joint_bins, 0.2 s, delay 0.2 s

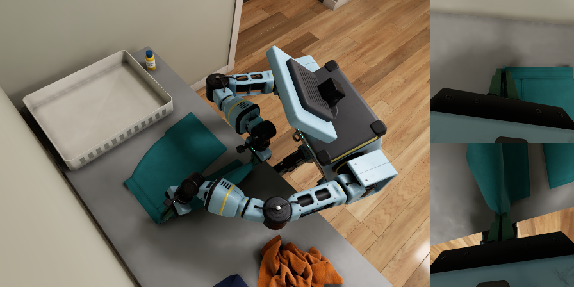R joints 116 17 -79 125 94 -100 94, 333 -25 158, 1 1 -100, 23 -97 -1, 4. L joints 113 5 -90 52 -126 68 -118, 748 57 98, 58 8 -81, 13 -99 0, 7. Torso joints 388. Base. Camera 804 527 1367, -24 -48 -84, -93 36 6

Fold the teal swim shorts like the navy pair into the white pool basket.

128 128 128 128 128 128 128 0 128 128 128 128 128 128 128 19 128 133 106 132
